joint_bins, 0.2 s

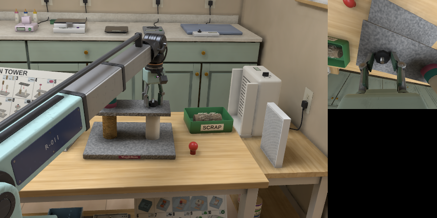R joints 27 96 188 188 0 -96 -47, 789 -378 896, 0 0 -100, -33 94 0, 45. Torso joints 543. Base. Camera -460 -279 1405, 91 -10 -39, -10 -99 3

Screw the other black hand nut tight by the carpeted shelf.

128 128 128 128 128 128 47 121 128 128 128 128
